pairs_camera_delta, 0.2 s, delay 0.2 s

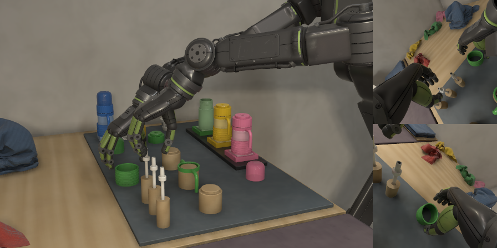R -152 92 1115, 0 96 29, -86 15 -49, 72, tips 15 3 125, 21 91 125, 4 90 125, -12 91 122, -28 92 108. L -69 51 932, 0 96 29, 100 0 2, 29, tips 15 -24 124, 21 -68 125, 4 -69 125, -13 -69 122, -28 -71 110. Base. Camera 470, -1 -96 -28

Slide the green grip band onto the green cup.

R: position x=-1 y=+16 z=+3 rotation rx=-0.2 ry=+0.1 rz=+0.0 grip=-14 thumb thumb_x=+0 thumb_y=+7 thumb_z=+0 index index_x=+0 index_y=-9 index_z=+0 middle middle_x=+0 middle_y=-9 middle_z=+0 ring ring_x=+0 ring_y=-8 ring_z=+0 little little_x=+0 little_y=-10 little_z=+1 | L: position x=+0 y=+0 z=+0 rotation rx=+0.0 ry=+0.0 rz=+0.0 grip=+1 thumb thumb_x=+0 thumb_y=+0 thumb_z=+0 index index_x=+0 index_y=-1 index_z=+1 middle middle_x=+0 middle_y=+0 middle_z=+0 ring ring_x=+0 ring_y=+0 ring_z=+0 little little_x=+0 little_y=+0 little_z=+0 | base forward=+0 left=+0 turn_left=+0.0
